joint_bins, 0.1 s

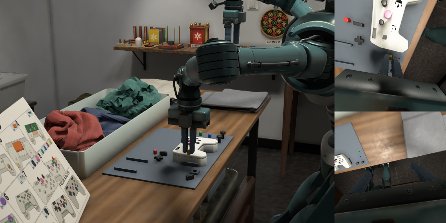R joints 123 60 -97 113 -67 103 -125, 378 -260 1130, 0 0 -100, 0 -100 0, 110. L joints 101 59 -117 123 85 -72 -26, 372 239 897, 1 0 -100, -100 -1 -1, 9. Torso joints 399. Base. Camera -34 1413 1381, 36 -89 -29, -93 -37 -1

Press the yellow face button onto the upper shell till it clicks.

128 128 128 128 128 128 128 255 126 115 133 125 130 127 138 1 128 128 128 128
